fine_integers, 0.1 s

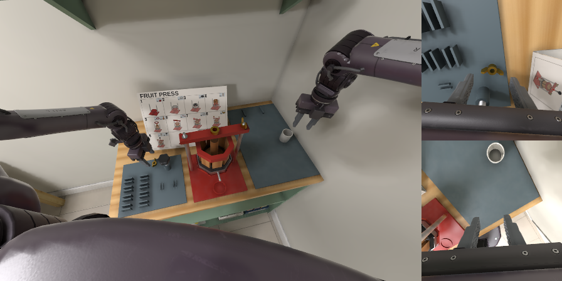R 588 -251 270, 0 0 -100, -8 -100 0, 40. L 428 369 74, 2 -14 -99, 99 14 0, 61. Base. Head 11 54. Camera 127 15 729, 57 11 -82, 19 -98 0
58831,-25051,26985,-31366,1296,-30,3963,42809,36944,7444,19899,22920,-1402,6090,0,0,0,1962,9497

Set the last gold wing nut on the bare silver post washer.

58883,-25044,26924,-31360,1292,-5,3963,42967,36826,7434,19899,22930,-1417,6090,1,-3,-4,1959,9496
